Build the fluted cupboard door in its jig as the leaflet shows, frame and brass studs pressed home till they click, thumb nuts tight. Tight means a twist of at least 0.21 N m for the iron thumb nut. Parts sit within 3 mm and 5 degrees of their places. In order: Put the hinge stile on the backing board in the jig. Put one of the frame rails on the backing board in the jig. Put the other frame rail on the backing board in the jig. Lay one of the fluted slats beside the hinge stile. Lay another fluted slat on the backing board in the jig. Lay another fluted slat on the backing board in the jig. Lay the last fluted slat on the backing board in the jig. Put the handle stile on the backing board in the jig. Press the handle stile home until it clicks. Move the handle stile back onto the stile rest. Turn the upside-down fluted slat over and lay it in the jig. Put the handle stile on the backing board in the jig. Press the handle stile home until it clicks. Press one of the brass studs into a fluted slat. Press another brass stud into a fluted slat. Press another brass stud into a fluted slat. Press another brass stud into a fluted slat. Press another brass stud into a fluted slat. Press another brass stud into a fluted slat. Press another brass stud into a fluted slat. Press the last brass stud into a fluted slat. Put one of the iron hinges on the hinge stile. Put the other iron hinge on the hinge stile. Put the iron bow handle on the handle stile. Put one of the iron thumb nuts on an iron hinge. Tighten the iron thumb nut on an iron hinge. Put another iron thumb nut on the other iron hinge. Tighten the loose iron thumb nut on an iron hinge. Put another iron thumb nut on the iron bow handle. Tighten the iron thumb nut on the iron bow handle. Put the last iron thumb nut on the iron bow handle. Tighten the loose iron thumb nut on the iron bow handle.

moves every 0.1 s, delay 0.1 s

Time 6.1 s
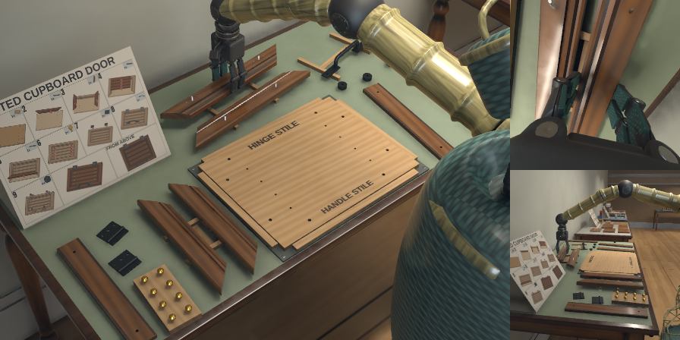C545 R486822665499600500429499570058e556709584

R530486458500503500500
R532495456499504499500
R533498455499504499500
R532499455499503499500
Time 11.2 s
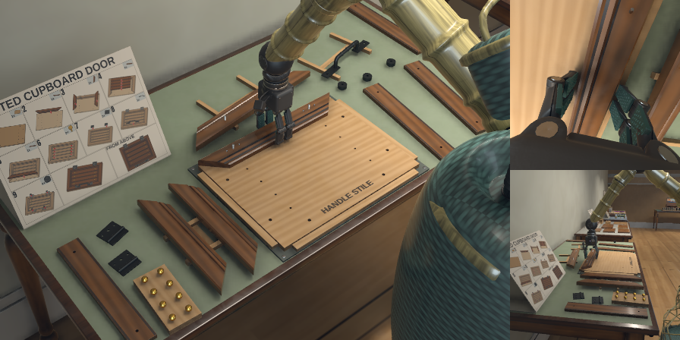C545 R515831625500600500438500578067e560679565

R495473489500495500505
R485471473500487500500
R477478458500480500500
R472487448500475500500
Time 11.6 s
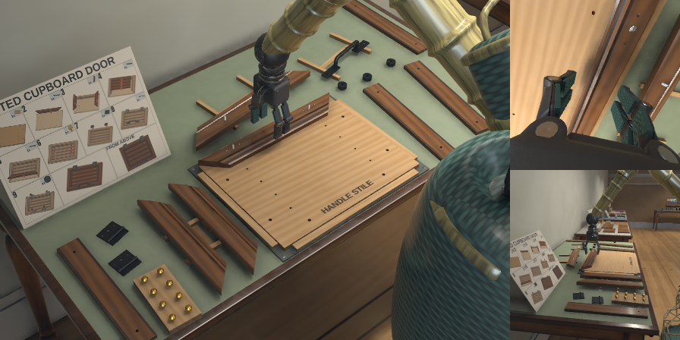C545 R509820614499600500425500566072e561670557

R470495445500473500500
R470499444499473500500e496495486
R470500444499473500500e499497494
R470500445500473500500e497499492
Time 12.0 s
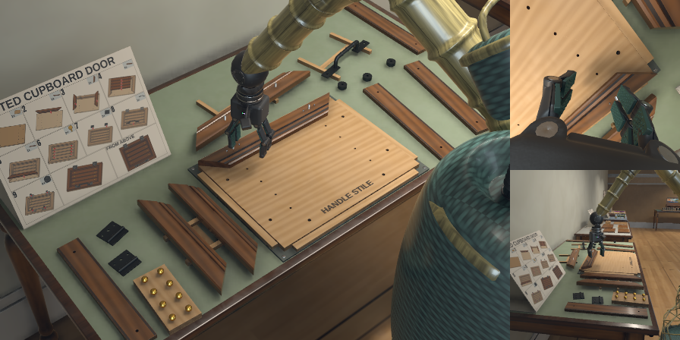C545 R496819590500600500405500530072e559667549

R469500444500473500500e496501495
R469500442499472500500e497503500
R470500444499473500500e495506501
R470500445499473501500e493508501
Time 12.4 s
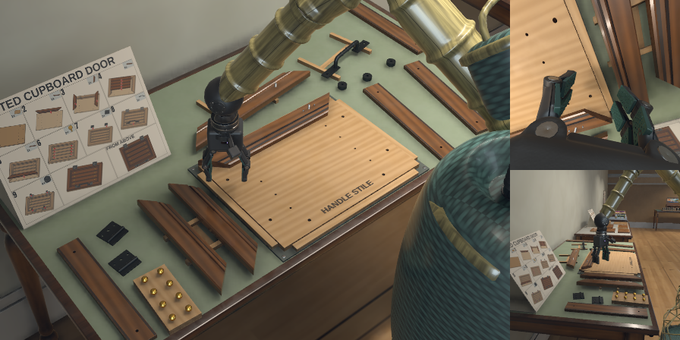C545 R482819565500600500401500489072e556669546

R470500445499473501500e492511502
R471500446499474500500e491515507
R474501451500477500500e490516506
R477502460500481501500e490516507
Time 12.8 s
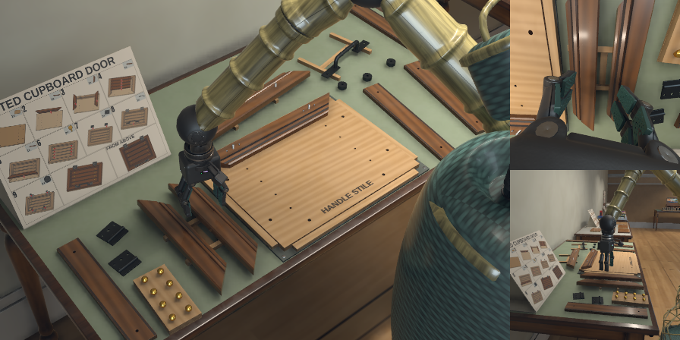C545 R469819542500600501412500452072e552674547

R483504468499485501500e491516508
R489506481499490500500e494514508
R495508489499494500500e496513510
R498507496e498510511
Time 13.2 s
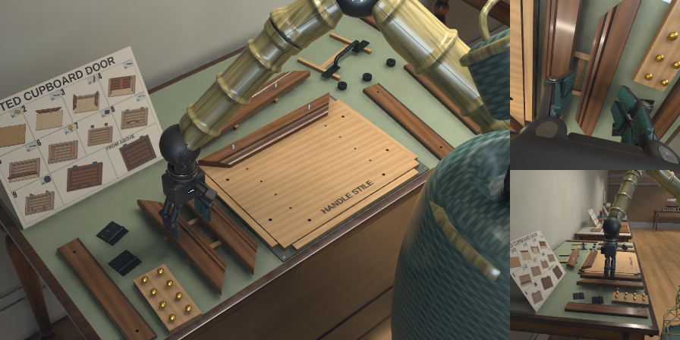C545 R464821532500600500422500438072e549680550

R500506499e499507508
R500504500e500504504
R500502500e500501501
hold
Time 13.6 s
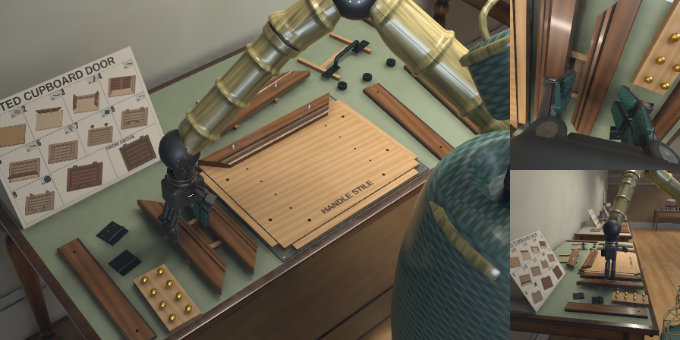C545 R464823532500600500422500437072e548682552

hold
hold
R500509501
R500517501e493511501
R499521500e493516507
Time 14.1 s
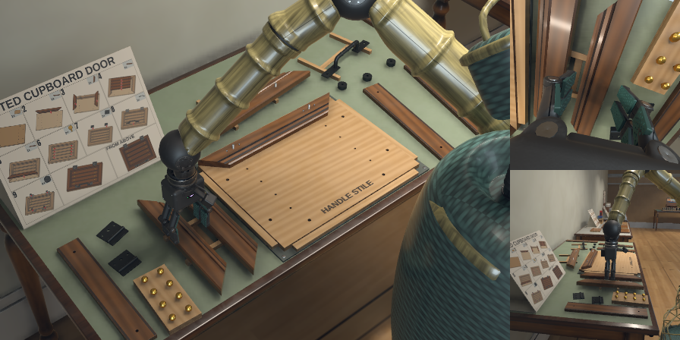C545 R464826532500600500422500437072e547685553

R499519500e495518512
R501514500e497514509
R501508500e498506503
R500504499e498502500
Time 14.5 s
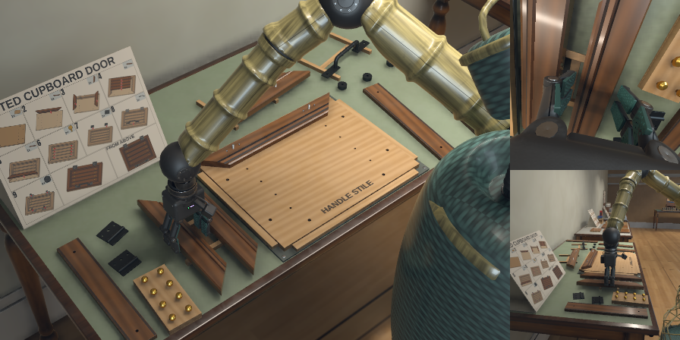C545 R464833533500600499422500437072e545691556

Re499500499
hold
R500499501501500500474
R500499500
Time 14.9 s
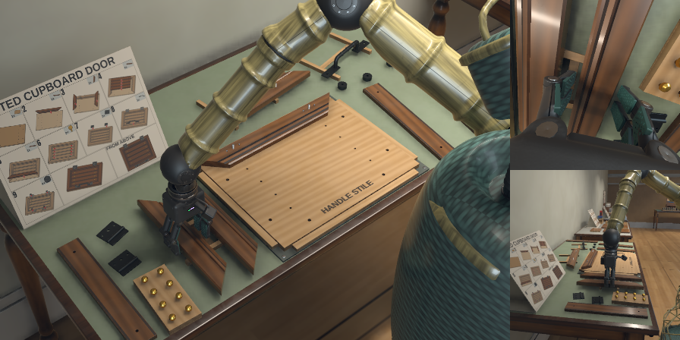C545 R463834532500600500422500438072e545690556

R500500499500500500500
hold
R501499500
R501490500
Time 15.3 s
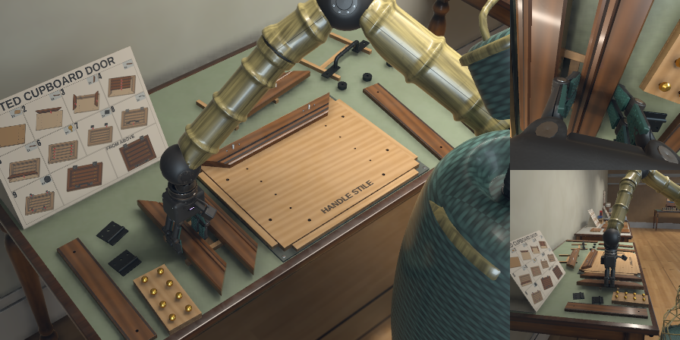C545 R463833532500600500422500438058e545690555

R501479501e510488505
R508471509e518481510
R518470517e525477514
R526477525e528478519
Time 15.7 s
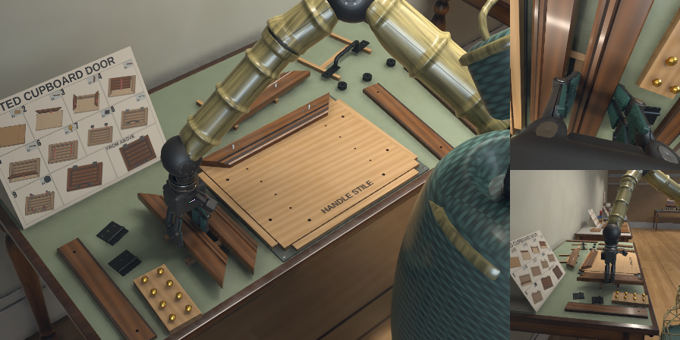C545 R466824535499600500422500438058e552683559

R531486531e528482522
R534494533e527486523
R534498533e526489522
R535499533e526491521
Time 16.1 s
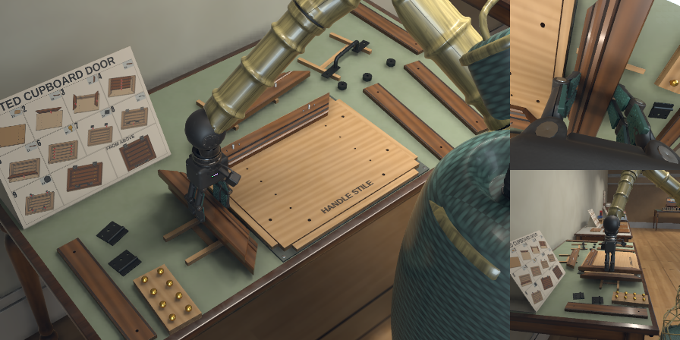C545 R480819548499600500422499437058e564676568

R534500532e526492520
R530501529e523494518
R526502525e519496515
R519505518
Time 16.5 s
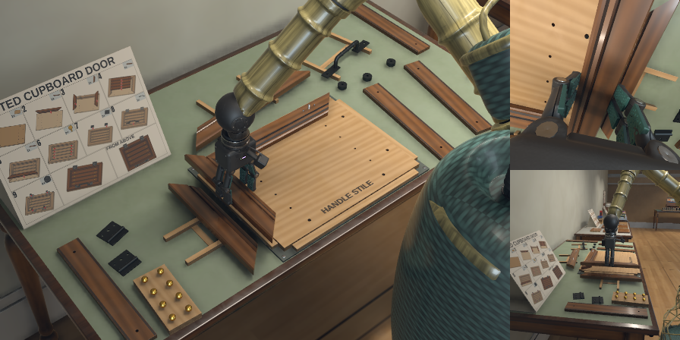C545 R494820562499600500422499437058e575673576

R512507510
R505507505
R501506501
R500504500
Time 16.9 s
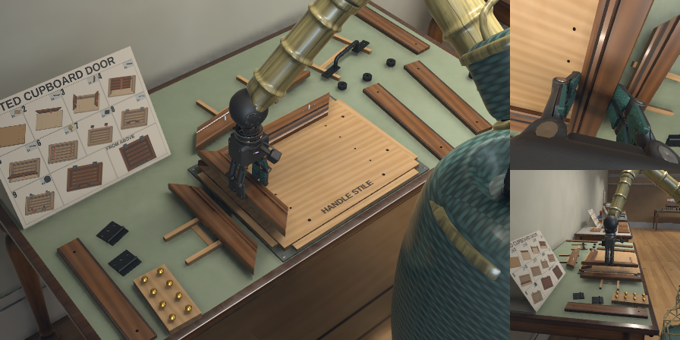C545 R499823566500600500422500438058e575674578

R500502500
hold
hold
hold
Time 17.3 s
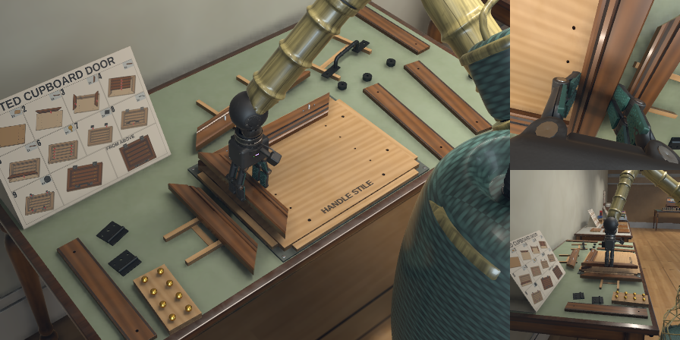C545 R499824566500600500422500438058e575674578

R499500499
R498502499
R498504499
R499505499
R500505499
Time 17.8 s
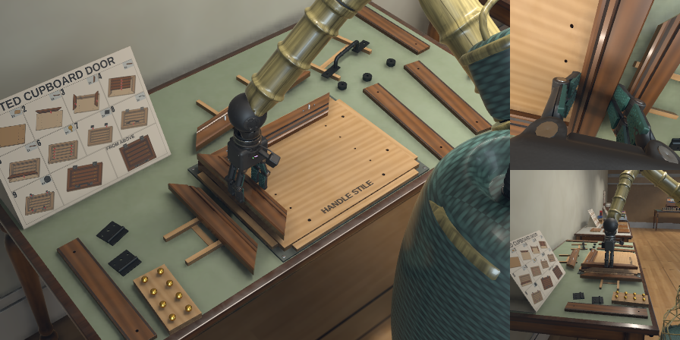C545 R498826565500600500422500438058e573676577

R500504500
R501504501
R501504501
R501504500
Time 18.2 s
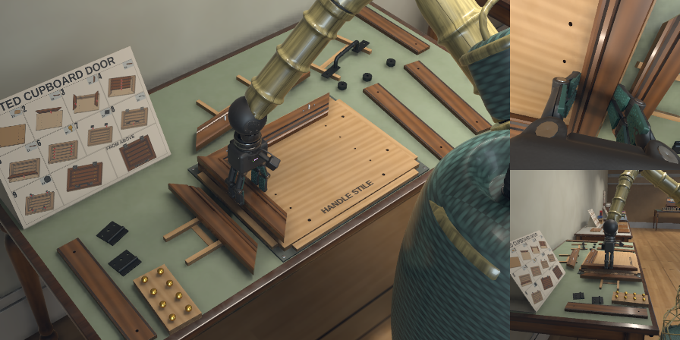C545 R498828566500600500422500438058e572677578

R501503499
R500503499
R500504500
R500504500
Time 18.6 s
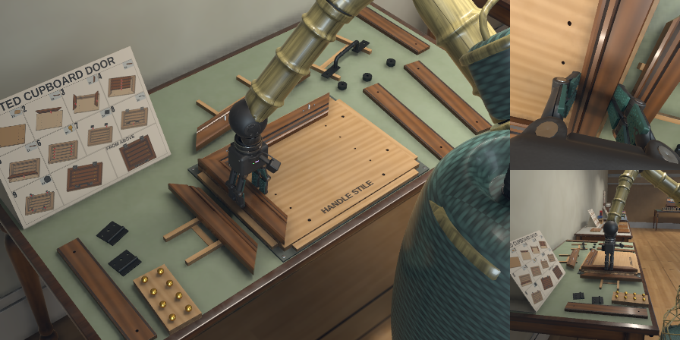C545 R498830566500600500422500438058e571678577

R500504500e498504501
R500504500e498503501
R500504500e498503501
R500506500e497504501
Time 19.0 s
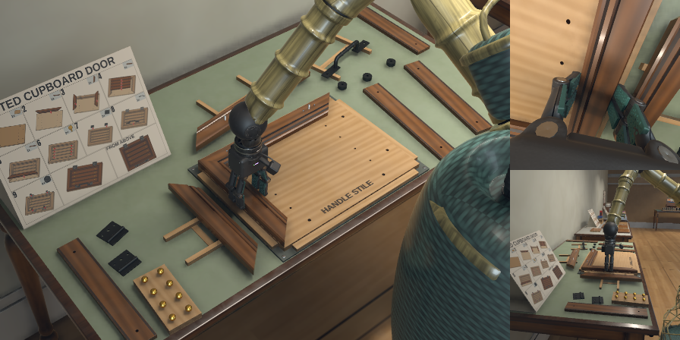C545 R498831566500600500422500438058e570679578

R500508500e496505500
R500509500e496505500
R500511500e495506500
R500513500e494507499
R499499500e500499499
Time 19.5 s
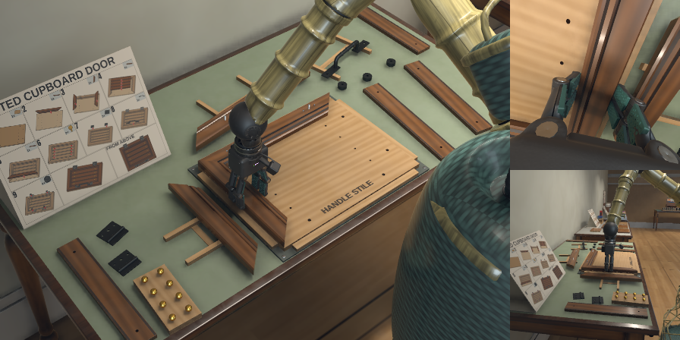C545 R498832566500600500422500437058e570679578

Re500498499
hold
hold
hold
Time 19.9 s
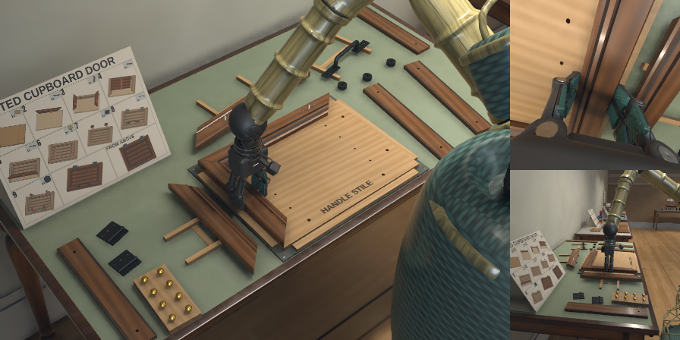C545 R498832566500600500422500438058e570679577

hold
R501499499500500500510
R501499499500500500509
hold
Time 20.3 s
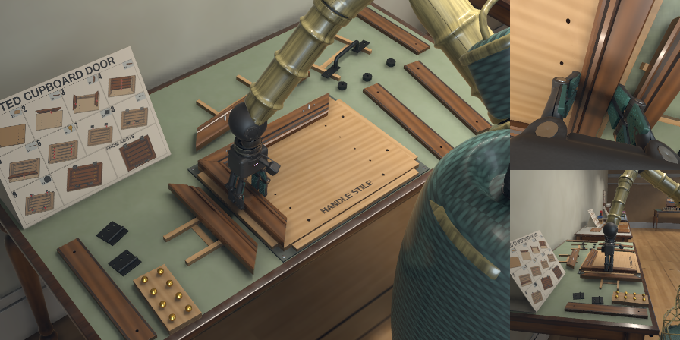C545 R498832566500600500422500437067e570678577

hold
R500497500
R499486499
R495476494500500500505
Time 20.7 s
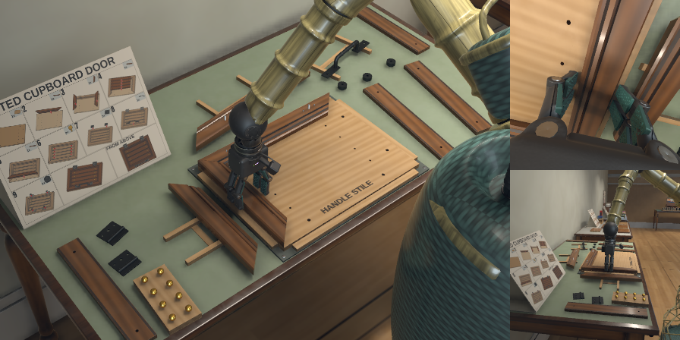C545 R498829566500600500422500438067e571677577

R482476480e499491489
R471482467e487498483
R467489464e480501480
R470494467e479503481
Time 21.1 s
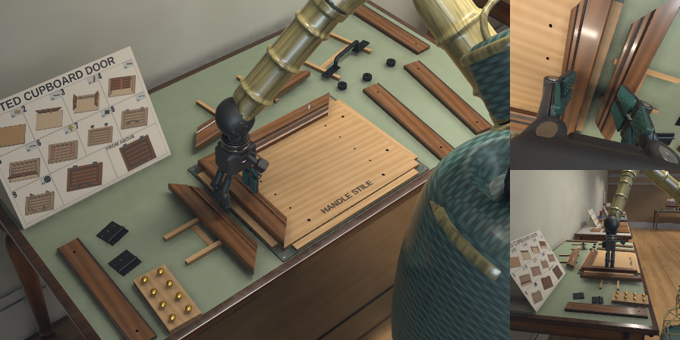C545 R487821554500600500422500437072e567674570

R480499476
R487502485
R494505494
R499507498
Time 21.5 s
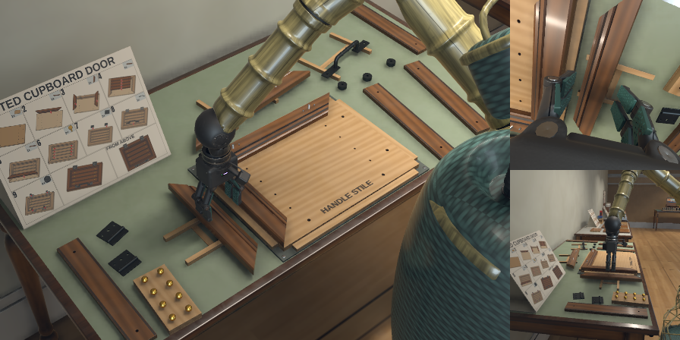C545 R481821547500600500422500438072e561676565

R501506500
R500503500
R500501500
hold
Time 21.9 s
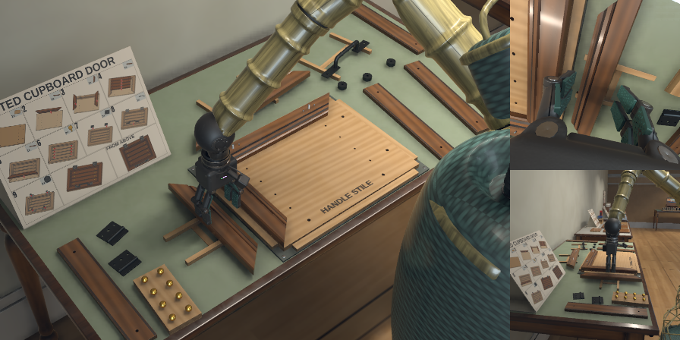C545 R481823546500600500422500437072e560677565

hold
R500501500
R500508500
R500515500
R500519500
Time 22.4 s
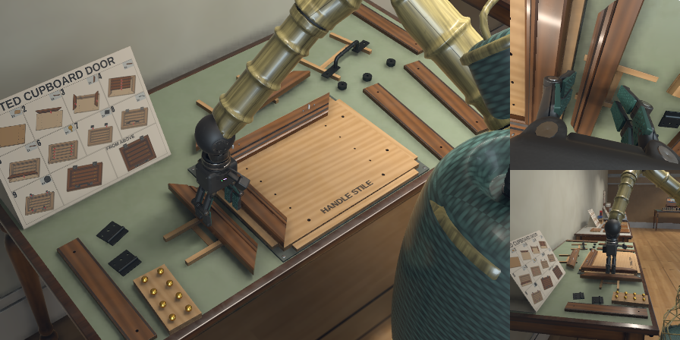C545 R481827547500600500422500437072e558679565

R500518500e493512503
R500515500e495510503
R500509500500500500474e496506500
R500504499e498502499
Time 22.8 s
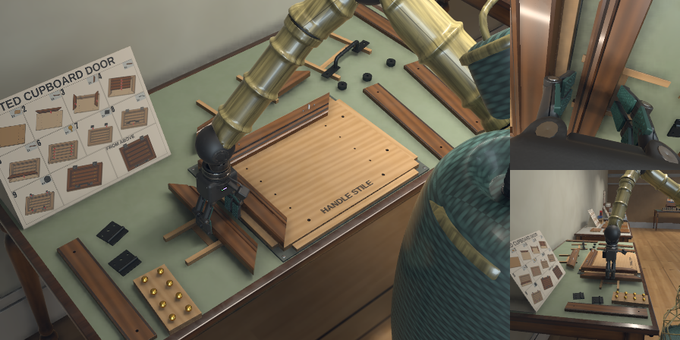C545 R481833547500600500422500438067e556683566

hold
hold
R501498500
R501487500
R502474502500498501500
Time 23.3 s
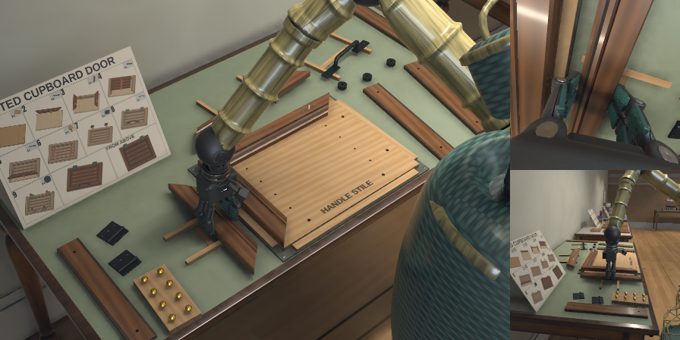C545 R481833547500600500422500437058e557682565

R511464510500489500500
R522463519499479500500
R529473526499473500500e544490539
R533486529500470500500e542500541
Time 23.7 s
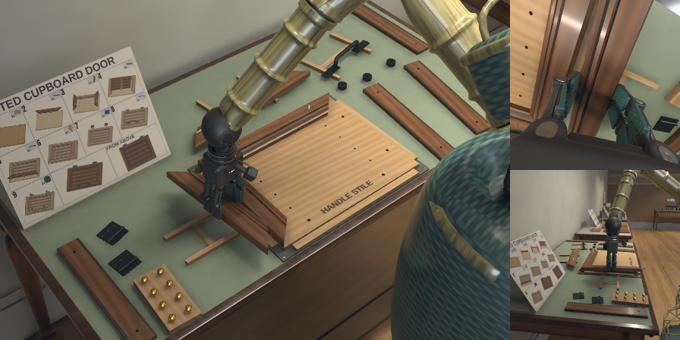C545 R487818552499600500438499422058e572675575

R533494529500468499500
R533498529500468499500
R534499529500468499500
R534499530500468500500e542510534
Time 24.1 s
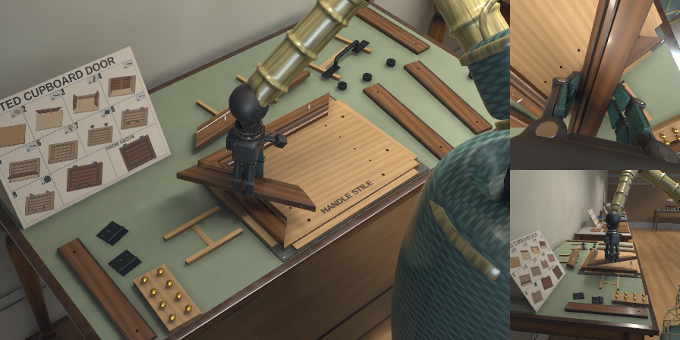C545 R502816565499600500482500402058e589677591

R534499529500468500500e543512533
R534500529500468500500e544513530
R533500529501468500500e544513526
R533499529501468500500e545513524
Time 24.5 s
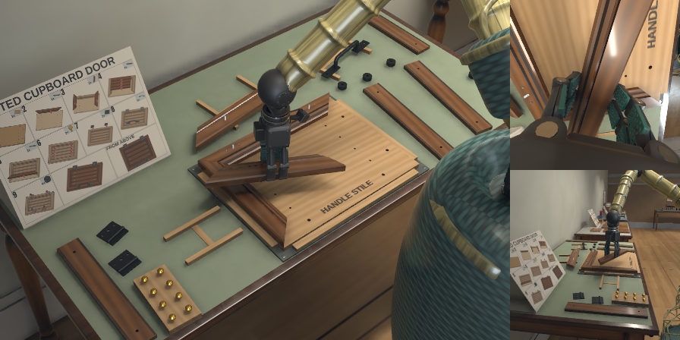C545 R517816578499600499531500405058e609683605

R534499529500468499500e544512521
R534500529500468499500e545513519
R533500529500469500500e545514516
R533499529500468500500e546514514
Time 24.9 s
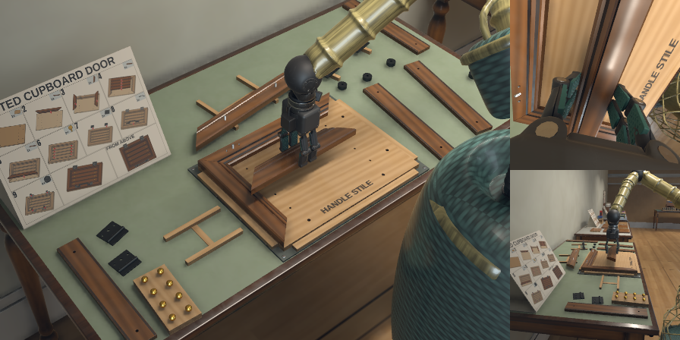C545 R532816591499600500573500431058e630689613

R533498528501468500500e544514511
R533499528501468499500e545514510
R533499529500468499500e545515508
R534499529500468500500e545515505
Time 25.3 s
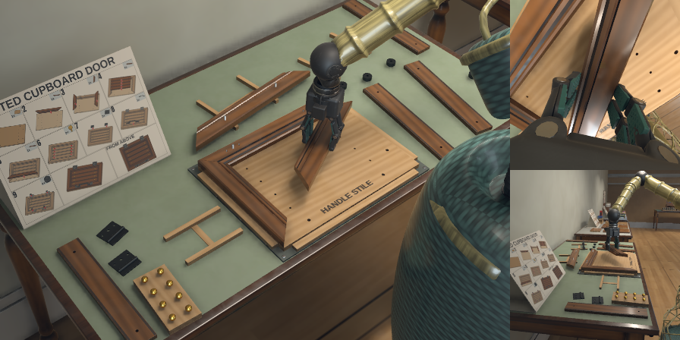C545 R547816603500600500597500474058e651695618

R533499529500468500500e544515503
R533500529501468500500e543516501
R533501529501468499500e541516500
R532502528501469499500e538516499
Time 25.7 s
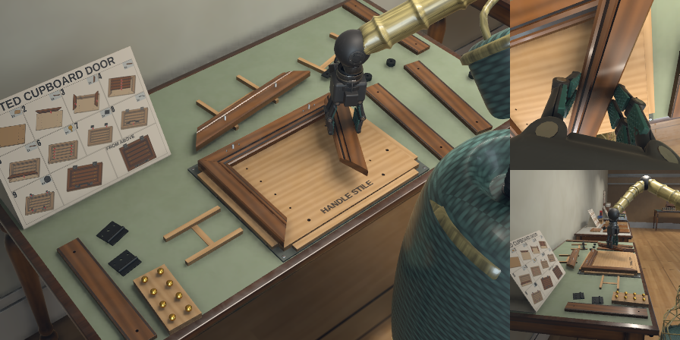C545 R562816616499600500597501522058e670703618

R528504525500473500500
R523506520500478500500
R516509513501485499500
R509512508501490499500
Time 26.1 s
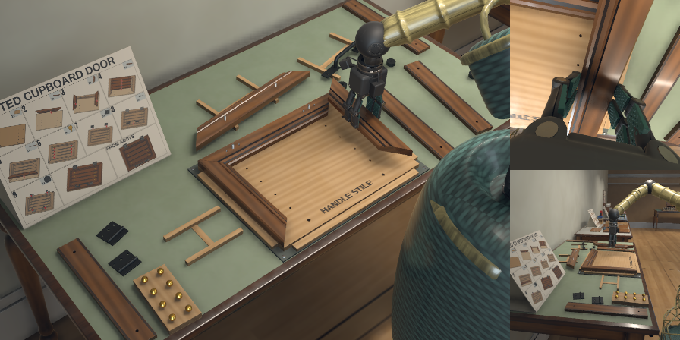C545 R574819626499600500582501557058e682708617

R504510504
R501507501500499500500
R500504499
R499503499
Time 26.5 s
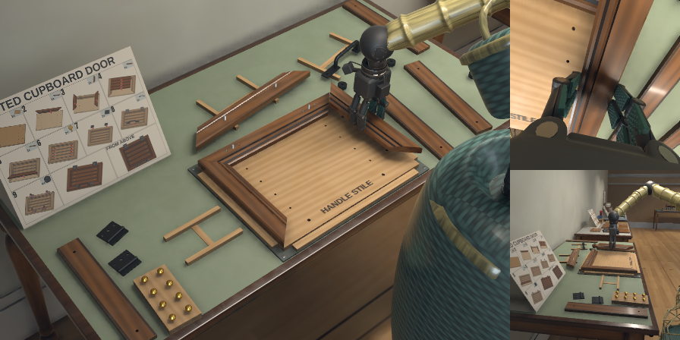C545 R576823628500600500578500562058e681709618

hold
hold
hold
hold
hold
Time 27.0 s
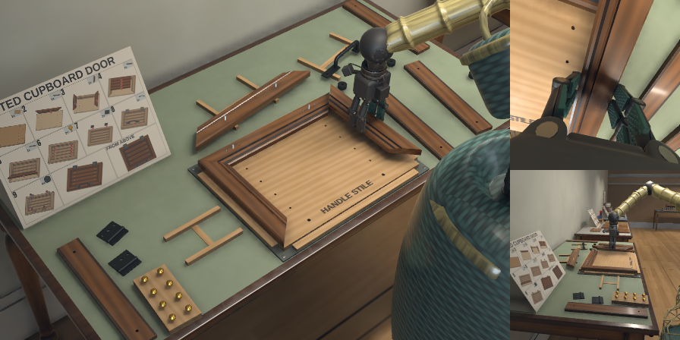C545 R576824628500600500578500562058e681710618

R500498498
hold
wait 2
R500500500
R501502501e503505501
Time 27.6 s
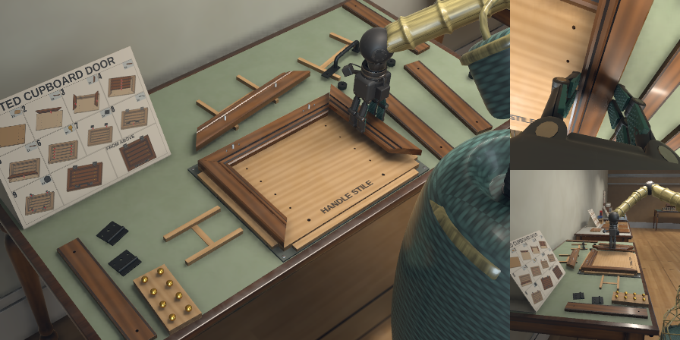C545 R576824628500600500578500562058e681710618

R502504501
R501504500
R499503499
R499503499
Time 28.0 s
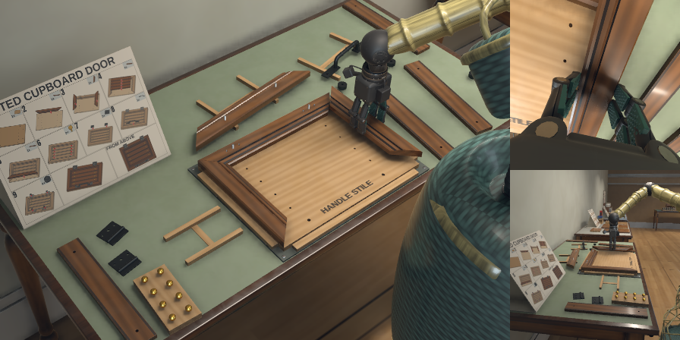C545 R576826628500600500578500562058e681711619

R499504499
R499504499
R499504499
R499503499
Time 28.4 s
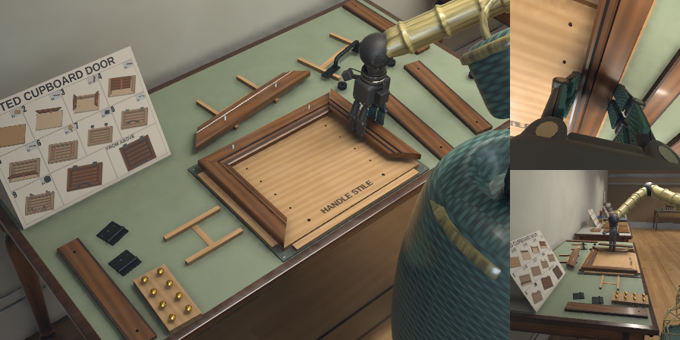C545 R576828628500600500578500562058e680712619

R500503499
R500504499
R500504499
R500505499
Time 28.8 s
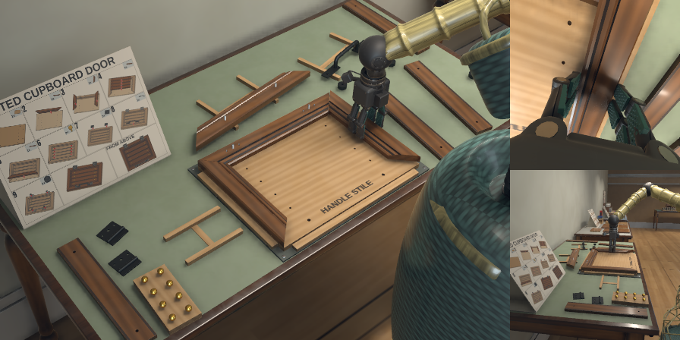C545 R576830628500600500578500562058e679712620

R500504499
R500503499
R500505499500500500500
R501507499
